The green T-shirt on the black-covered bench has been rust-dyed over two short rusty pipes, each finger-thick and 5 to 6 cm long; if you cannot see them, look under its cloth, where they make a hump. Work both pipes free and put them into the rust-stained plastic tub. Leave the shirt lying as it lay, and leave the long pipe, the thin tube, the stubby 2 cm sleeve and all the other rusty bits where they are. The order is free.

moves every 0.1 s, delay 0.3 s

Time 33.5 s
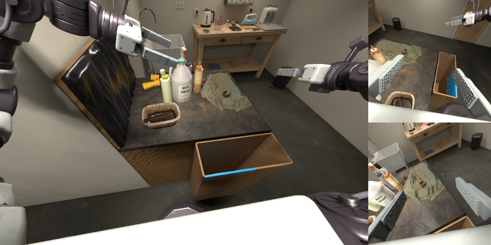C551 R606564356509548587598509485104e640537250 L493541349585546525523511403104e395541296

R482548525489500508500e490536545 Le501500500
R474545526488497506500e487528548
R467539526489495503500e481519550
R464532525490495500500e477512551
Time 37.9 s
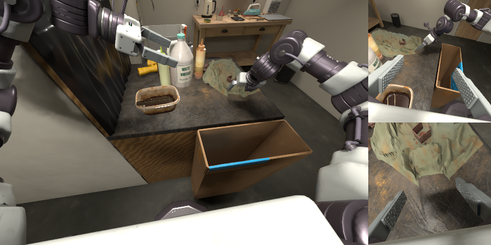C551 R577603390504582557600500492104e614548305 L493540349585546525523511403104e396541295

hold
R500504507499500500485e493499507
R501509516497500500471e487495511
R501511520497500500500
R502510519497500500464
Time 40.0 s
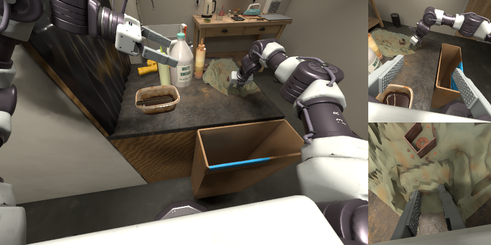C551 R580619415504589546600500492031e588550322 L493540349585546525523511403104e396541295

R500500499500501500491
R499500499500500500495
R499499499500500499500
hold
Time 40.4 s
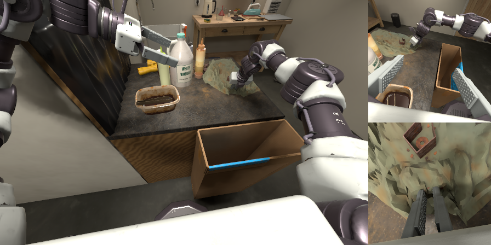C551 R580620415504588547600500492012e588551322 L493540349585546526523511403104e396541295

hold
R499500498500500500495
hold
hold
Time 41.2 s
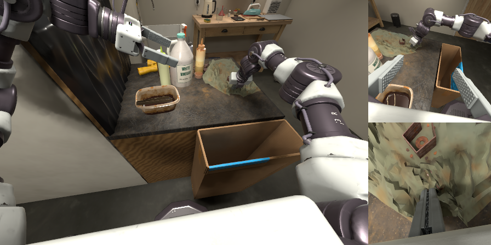C551 R580620415504588547600499492002e588551323 L493540349585546525523511403104e396541295

R500490505
R500483509
R499486506
hold
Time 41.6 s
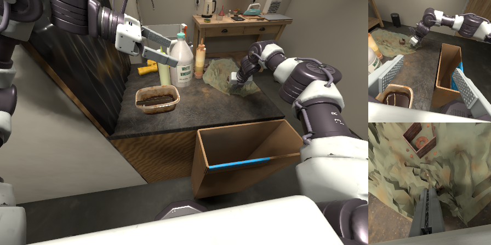C551 R580620416504588547600499492002e585550323 L493540349585546526523511403104e396541295

hold
R500499498
hold
hold
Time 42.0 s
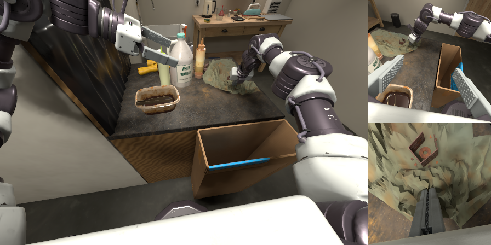C551 R580616419504588547600499492002e581548325 L493540349585546525523511403104e396541295

R499499498
R499499500
R499500509503500500500
R500500519505500500500e460507512
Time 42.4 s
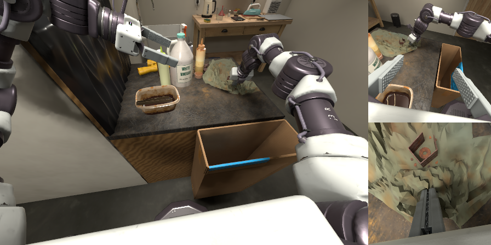C551 R580616419504588547600499492002e581548325 L493540349585546525523511403104e396541295

R501502521506501500500e453511511
R500499520506501499500e467512507
R500504514504500499500e484514502
R498512507
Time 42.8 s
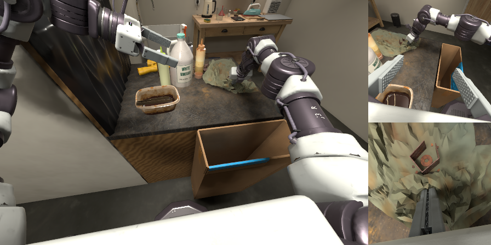C551 R581617426504586551600501491002e568550328 L493541349585546525523511403104e396541295

R499515501
R498509498
R500503492499500500500e507497499
R499501480496500501500
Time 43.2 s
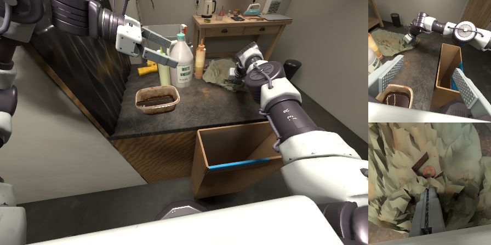C551 R581621431505584554600500492002e563556329 L493541349585546526523511403104e395541295

R497500471494500501500
R495499468493500500500
R495500468492500500500
R495500468492499501500
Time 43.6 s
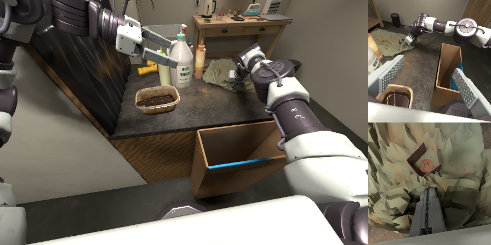C551 R581623425504586551600500491002e573550327 L493541349585546526523511403104e395541295

R496500474494499501514
R498500485496500500500
hold
hold
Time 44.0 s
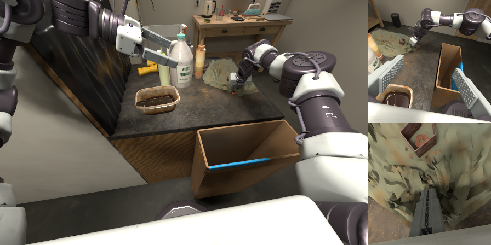C551 R580623414503590542600500492003e584545323 L493541349585546526523511403104e395541295

hold
hold
R499491496501500500508
R498475492502500500500
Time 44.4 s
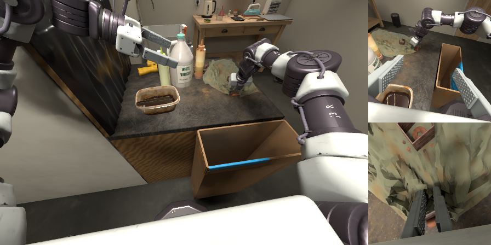C551 R579623413504591541600500492016e584544324 L493541349585546525523511403104e395541295

R498469484503500500500
R496479473506500500500e541499480
R497490468508500500500e547511475
R499494478e528510484
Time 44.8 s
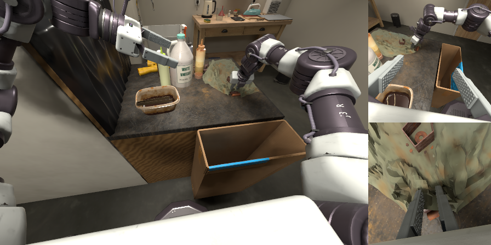C551 R579615410504590543600500492024e591539320 L493541349585546525523511403104e396541295

R498497492502500500500
hold
hold
hold
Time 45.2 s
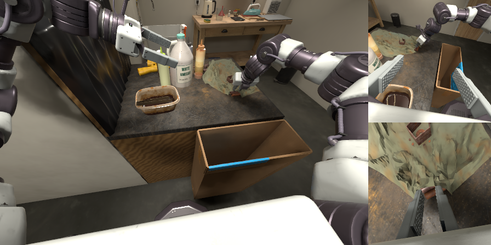C551 R578612401504586550600500492024e604542312 L493541349585546526523511403104e395541295

hold
hold
R499500499
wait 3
R503501498499494500506
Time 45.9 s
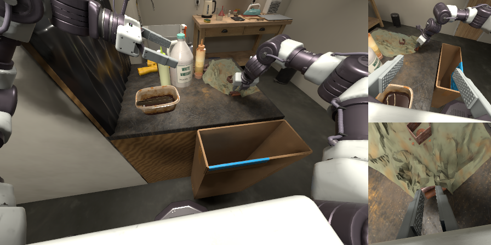C551 R578612401504586550600500492024e604542313 L493541349585546525523511403104e395541295

R506504497498488500510
R507507498497487499500
R505507500498489499500
R502507503499493500500
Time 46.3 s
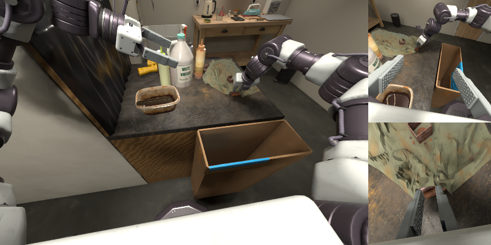C551 R580613401501587549600500497027e605542312 L493541349585546525523511403104e396541295

R502509505
R499509506
R499508506
R498504504
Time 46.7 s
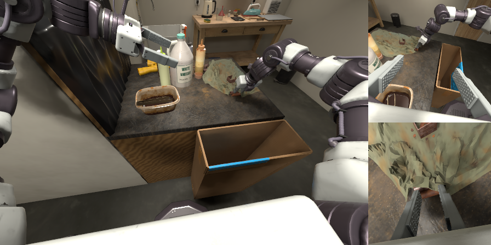C551 R582617402495588547599500511034e605544312 L493541349585546526523511403104e395541295

R499504500500500500490
R499504499500500500490
R500505500499500500490
R501504500499500500490
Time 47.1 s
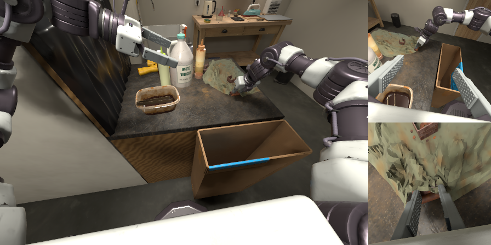C551 R582618404495588547599500511032e604545313 L493541349585546526523511403104e396541296

R501504499500500500490
R500504499500500500491
R500504499
R500503499500500499495
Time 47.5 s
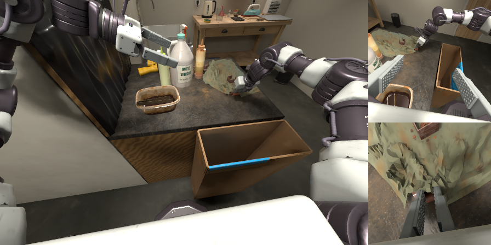C551 R582619405494588547599500511012e604546314 L493541349585546526523511403104e396541295

R500503499
hold
hold
hold
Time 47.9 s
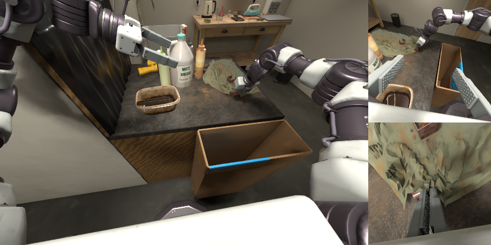C551 R582620405495588547599500511002e604546314 L493541349585546526523511403104e396541296

hold
R500501500
R499494505
R499487510
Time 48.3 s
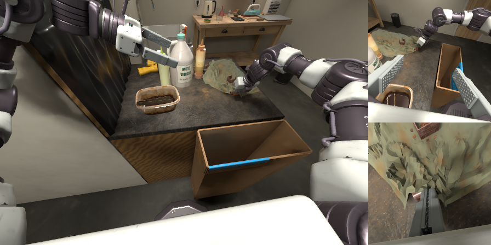C551 R582620405495588547599500511002e604546314 L493541349585546526523511403104e396541296

R498488508
R498493502500501500500
hold
R499498499
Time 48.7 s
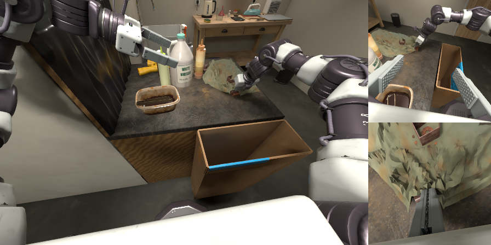C551 R581616408495588547599500511002e600544316 L493541349585546525523511403104e396541295

hold
R500500500500501500500
R501501504500505500500
R503502508500510500500
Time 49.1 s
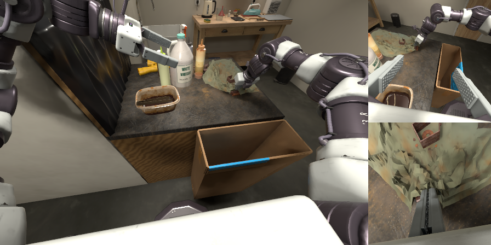C551 R581616408495588547599500511002e600544316 L493541349585546525523511403104e396541295

R503504509500510500500
R502508507500506500500
R502512504500503500500
R500513502
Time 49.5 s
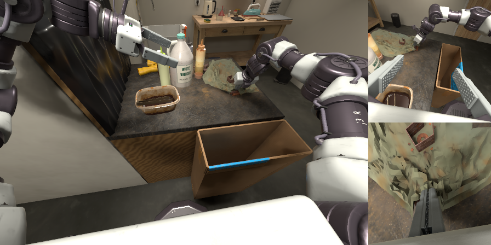C551 R582617411500588547600500500002e595545318 L493541349585546525523511403104e396541295

R500511500
R499503498
R497499490499500499500
R495499482497500500500
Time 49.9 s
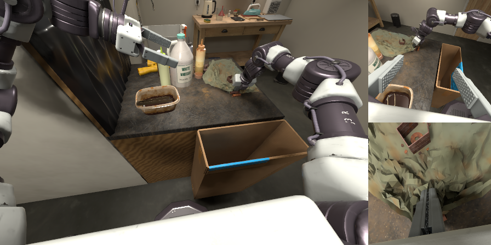C551 R583622413501589546600500497002e593548320 L493541349585546526523511403104e395541295

R494500478495500500500
R494501479495500500514
R496500487
R498499494
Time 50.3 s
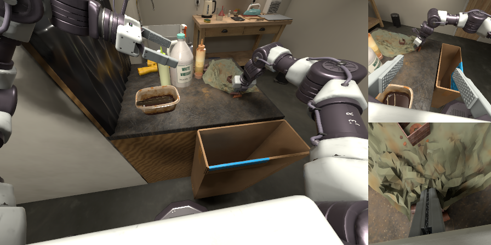C551 R582623407501590543600500497002e596547318 L493541349585546526523511403104e395541295

hold
R499497499499500500508
R499485498
R499473495501500500508
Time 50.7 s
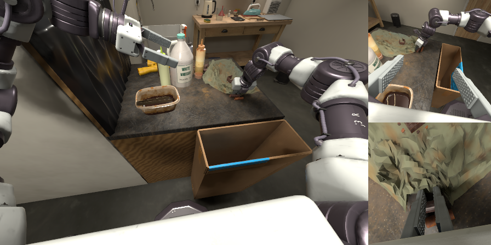C551 R581623404501591541600500497016e598547317 L493541349585546526523511403104e396541295

R498472487506500500500
R498480479510500499500
R498490484508500500500
R498496494
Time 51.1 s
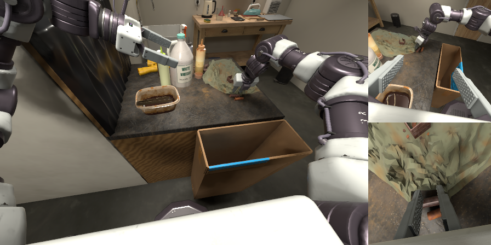C551 R581614401501590544600500497028e602543314 L493541349585546525523511403104e396541295

hold
hold
R500501494500498500511
R501502489499495499523
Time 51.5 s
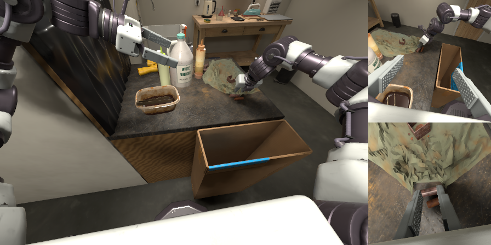C551 R580612397501587550600500497028e609543309 L493541349585546525523511403104e395541295

R502503486499494499500
R502503487499494500525
R503504488499495500500
R502505490500495500509
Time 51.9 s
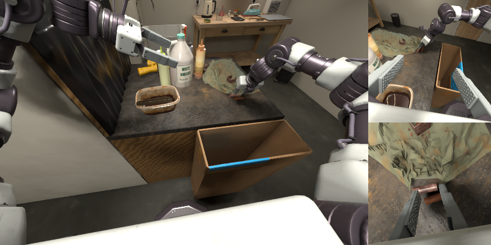C551 R581613394499587549600499503046e612544307 L493541349585546525523511403104e395541295

R500507493500496500500
R500510496
R499512499
R499512501500500500486
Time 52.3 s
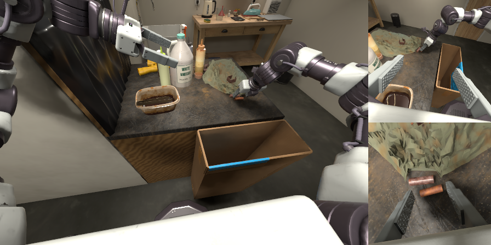C551 R582616390495587549599500510064e615545303 L493541349585546526523511403104e395541295

R499509501
R499504501
hold
hold
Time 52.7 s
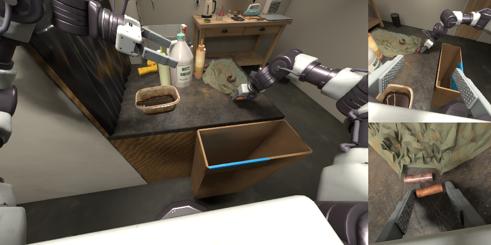C551 R582621390495588548599500510059e615547304 L493541349585546525523511403104e395541295

R499500499500500500490
R499500499500500500490
R499500499500500500490
hold
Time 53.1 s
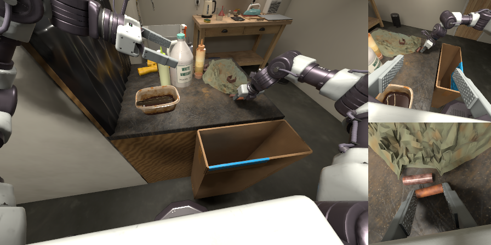C551 R582621391495587548599500510050e615548304 L493541349585546525523511403104e395541295

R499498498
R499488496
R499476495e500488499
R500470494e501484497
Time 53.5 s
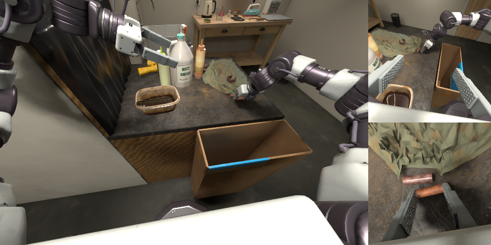C551 R582621391495587548599500510050e615548304 L493541349585546526523511403104e395541295

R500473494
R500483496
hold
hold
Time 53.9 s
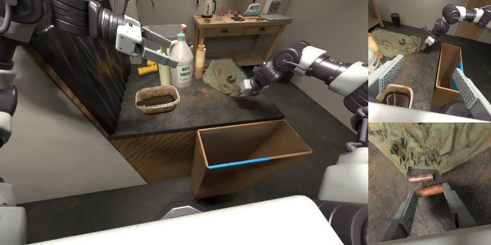C551 R583611389495587548599500510050e616543302 L493541349585546525523511403104e395541295

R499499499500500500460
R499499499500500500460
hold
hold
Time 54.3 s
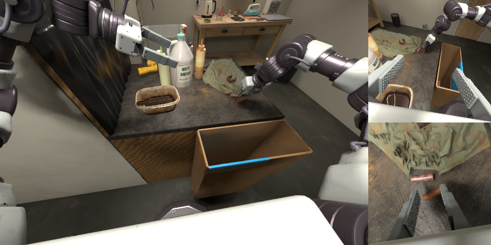C551 R583609388495587548599500510040e616542302 L493541349585546525523511403104e396541295

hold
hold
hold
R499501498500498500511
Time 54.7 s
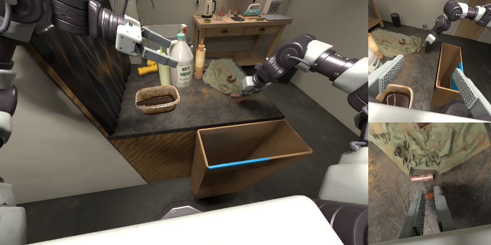C551 R583609388495587548599500510010e616542302 L493541349585546525523511403104e396541295

R500503497499496500524
R500504496499496500500
R500504496499496500531
R500504496499495499500
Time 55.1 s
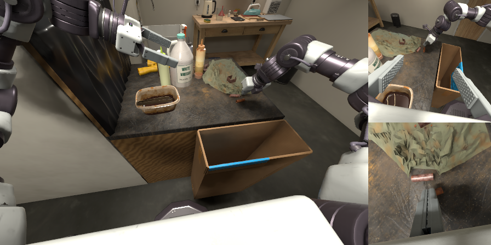C551 R583610388494588548599500513005e617542302 L493541349585546525523511403104e396541295

R500504497499495499526
R499504497500495500500
R499504497500495500521
R499504497499495500500
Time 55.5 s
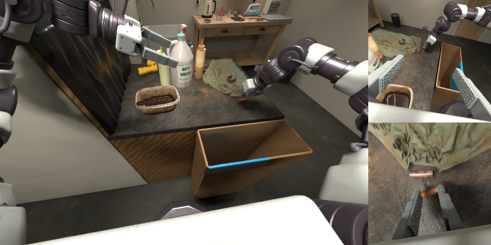C551 R583612387491589546598500520040e618543301 L493541349585546526523511403104e396541295

R499504497499496500511
R499507498499497500500
R499510498
R499513500
